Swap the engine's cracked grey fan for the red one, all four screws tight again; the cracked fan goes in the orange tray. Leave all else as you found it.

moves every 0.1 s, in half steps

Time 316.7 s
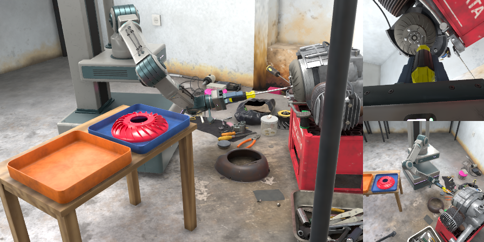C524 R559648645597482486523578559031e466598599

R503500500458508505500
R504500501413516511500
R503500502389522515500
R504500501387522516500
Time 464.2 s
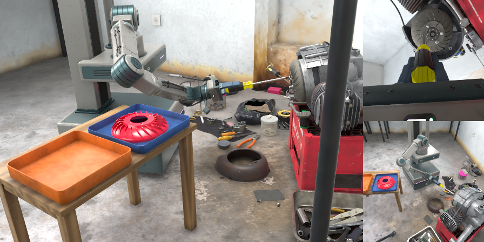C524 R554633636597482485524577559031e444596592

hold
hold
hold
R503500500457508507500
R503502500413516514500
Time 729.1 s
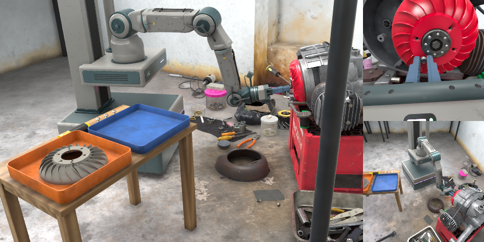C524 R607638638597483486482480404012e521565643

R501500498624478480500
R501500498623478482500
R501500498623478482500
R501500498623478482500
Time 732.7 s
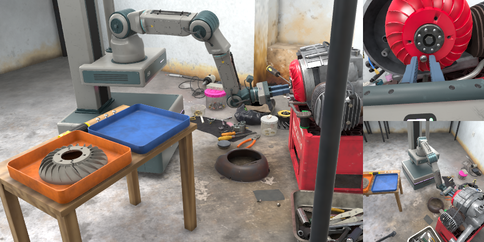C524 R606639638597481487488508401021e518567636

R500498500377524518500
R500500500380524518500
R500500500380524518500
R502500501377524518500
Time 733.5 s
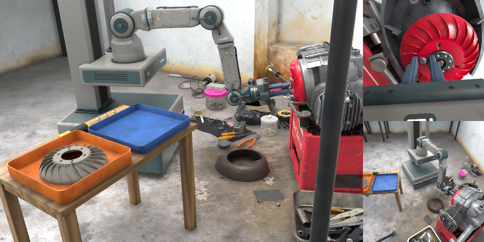C524 R607638639597482486480403484021e528564662

R500502500
hold
hold
R500500500547492491488
R500500500595484485500
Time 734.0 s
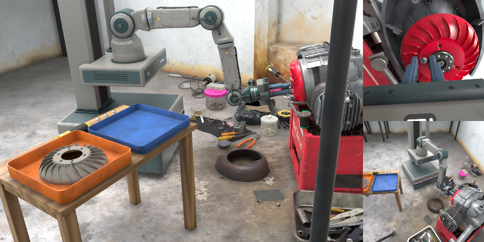C524 R607638639597482486479405475015e527564661

R500500497620478482500
R500502500622478483500
R500502500623478482500
R500502500623478482497
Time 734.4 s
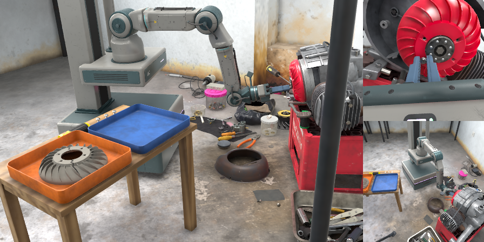C524 R607638638597482486479458412011e523564646

R500504500623476482500
R501504498622476483500
R501504498623476484500
R500504500623478484500
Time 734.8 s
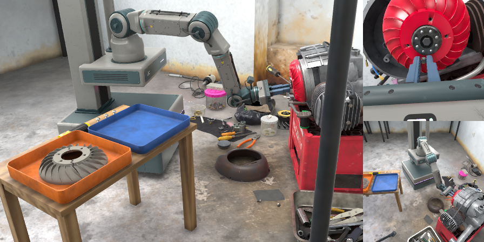C524 R607638638597481486495541409011e516568632

R500504500623478484500
R500504500623478482500
R500504500623478482500
R501502498622476483500
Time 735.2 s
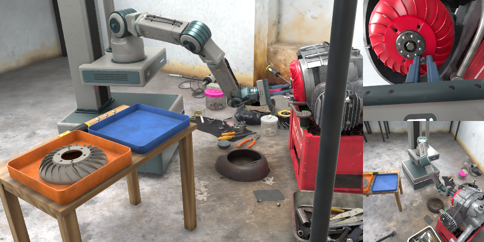C524 R607639638597481485514595471011e508576621

R501502498622476483500
R501502498623476484500
R501502498625478483500
R501502498622478483500
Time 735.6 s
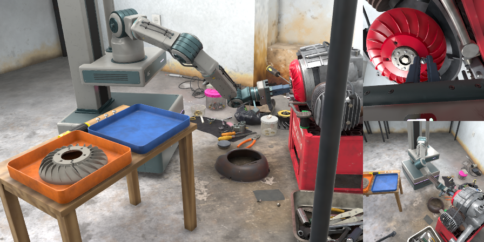C524 R607639638597482486523581554011e499585613

R501500498622478483500
R501500496619478484500
R501500496605482485500
R501500496580486489500
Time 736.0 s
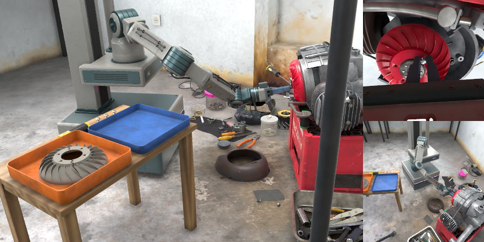C524 R607639638597482487516515598011e490595609

R501500496546492493500
R501500496520498498500
hold
hold
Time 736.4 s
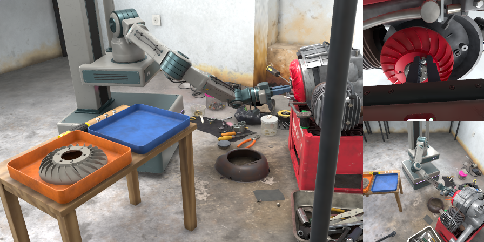C524 R607639638597482487512494599011e488598609

R498498499452510506510
R499498502406520513500
R498496506380524518500
R499500504380524518500
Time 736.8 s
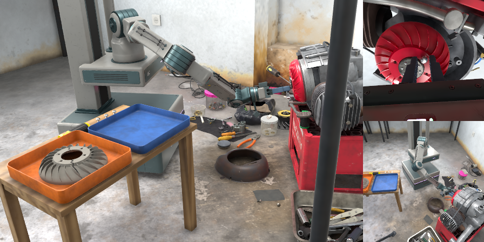C524 R606639638597482486521544587021e493591610

R499500502378522517500
R502500501378522517500
R500498503380522518500
R500500503380524518500
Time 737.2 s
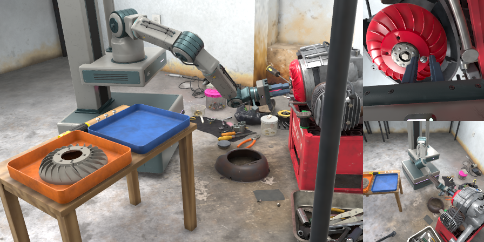C524 R606639638597482486521596521021e502581616

R499500502380524518500
R500500500378524517500
R500498500378522517500
R500500500380524518500
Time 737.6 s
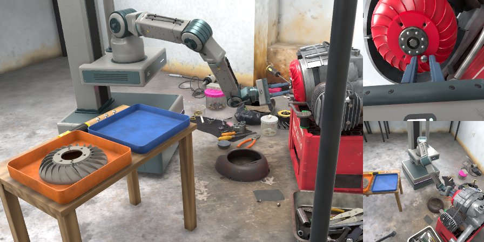C524 R606639639597481487507579439021e511572625

R501500498380524518500
R500502500378524520500
R500500500378524520500
R500500500380522518500
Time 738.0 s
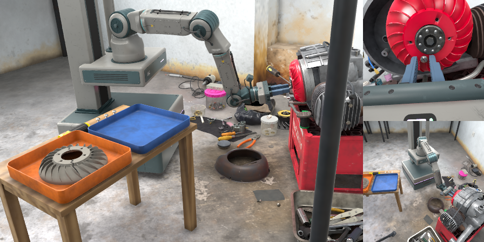C524 R606638639597482486487507401021e519566638

R500500500380522518500
R500500500380522518500
R502500501380524518500
R500502500382522518500
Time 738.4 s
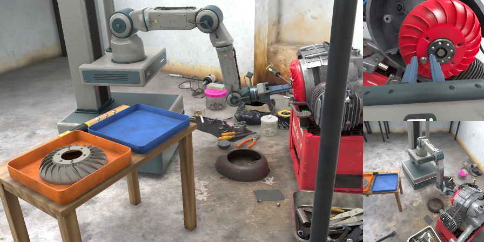C524 R606638639597482487478430433021e525564652

R500500500398520514500
R500500500420516511500
R502502501457510507500e506506522
R500502500483504502500
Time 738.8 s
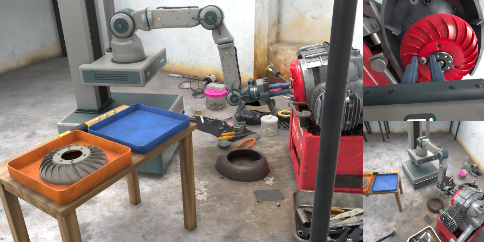C524 R607638639597482486480403484021e528564663

hold
hold
R500500500
R500500500527496498488
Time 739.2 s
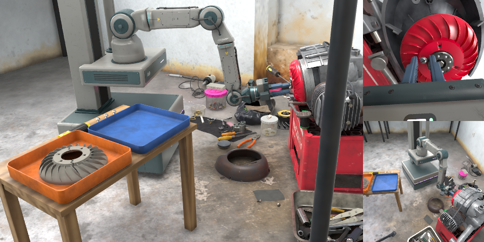C524 R607638639597481486479403484021e528564663

R500500500570488491500
R500500500606482484500
R500500500620478482497
R503500500622478480500
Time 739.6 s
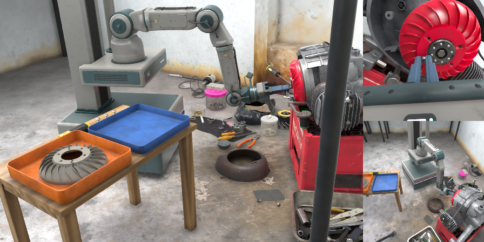C524 R606638639597482486478440423007e525564651

R504500501622478480500
R504500501622478480500
R504500501622476483500
R504500501622476483500
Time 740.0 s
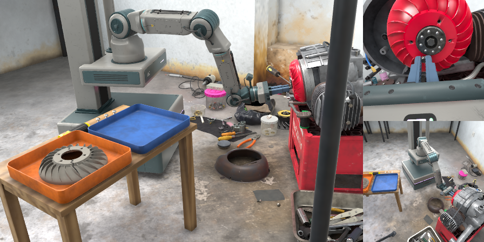C524 R606638638597482485489521403007e519566637

R504500501620476482500
R504500501622476480500
R504500501622476480500
R504500501622476483500
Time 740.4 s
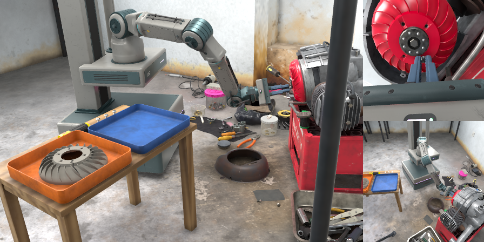C524 R606639638597482485509587451007e511572625

R506500502620476482500
R504498501620476482500
R504498501620478482500
R506498499622478483500
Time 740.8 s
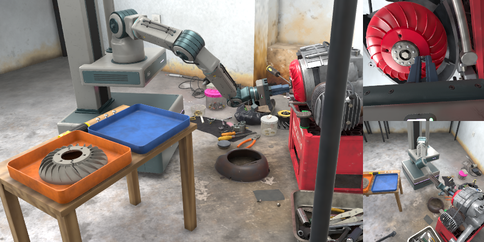C524 R606639638597482486522592534007e502581615

R506498499622478483500
R506498499620476482500
R506500499622478480500
R506500499612480483500
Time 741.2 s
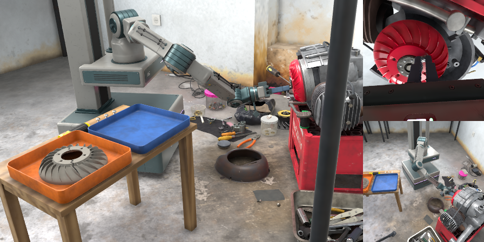C524 R606639638597482486520532593007e493592610

R506500499593484488500
R506500499562488492500
R506500499529494495500
hold
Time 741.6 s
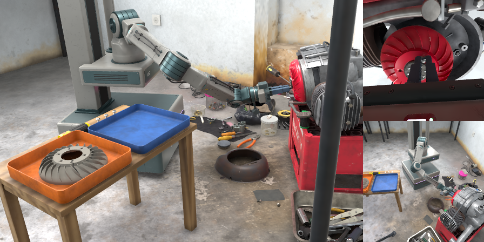C524 R606639638597482486513495599007e488598608

hold
R500500500500500500500
hold
hold
hold
R500500500500500500500
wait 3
R500500500500500500514
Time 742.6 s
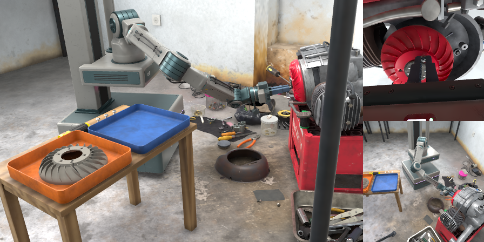C524 R606639638597481486513495599007e488598608

hold
hold
hold
R499502502499502502500
R493502502
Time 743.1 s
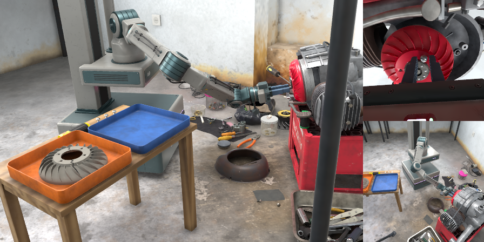C524 R606639638597482486513495599021e488598608

R488502503
R480504502
R480504502
R486504502
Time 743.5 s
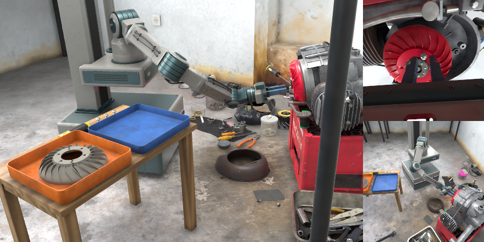C524 R603640638597482485514495599021e486598607

R493500502
hold
hold
R497500500
